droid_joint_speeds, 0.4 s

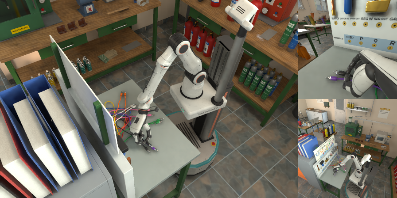R joints -6 24 131 -63 -42 92, 522 237 29, -18 53 -83, 95 32 0, 0, tips 23 56 155, 26 76 155, 10 64 89, -14 61 79, -31 59 72. Torso joints 540. Base. Camera 831 953 1409, -26 -58 -77, -92 39 1

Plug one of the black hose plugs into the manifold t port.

[-0.01, -0.20, 0.07, -0.03, 0.00, -0.11, 1.00, 0.000, 0.000, 0.000, 0.000, 0.000, 0.000, 0.000, 0.000, 0.000, 0.000, 0.000, 0.000, 0.000, 0.000, 0.000, 0.000, 0.000, 0.000, 0.000]
